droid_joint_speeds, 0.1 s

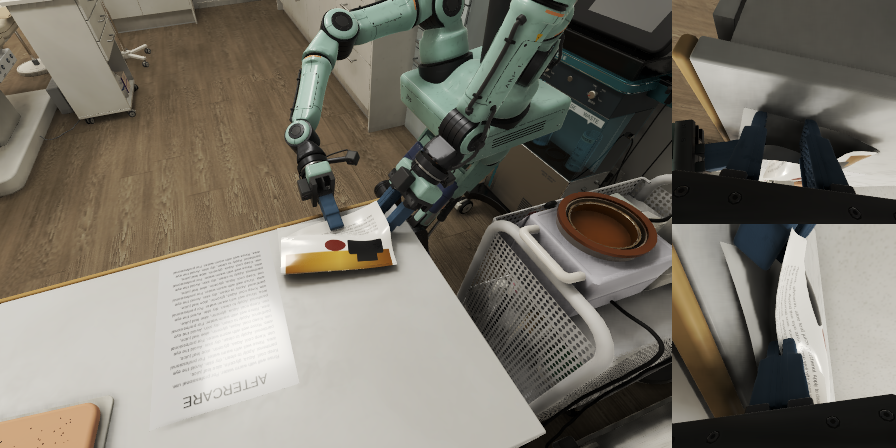R joints -9 83 36 60 31 30 -22, 419 316 796, -1 95 -31, 3 31 95, 2. L joints 34 14 2 136 -28 -23 -9, 327 341 798, 63 1 -78, -2 100 0, 34. Torso joints 283. Camera 553 759 1308, -20 -64 -74, -95 33 -3

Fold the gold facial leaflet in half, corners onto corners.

[-0.02, -0.01, -0.04, -0.01, 0.00, 0.03, 0.05, 1.00, 0.02, -0.08, 0.03, 0.01, -0.05, 0.07, 0.06, 0.63, -0.001]
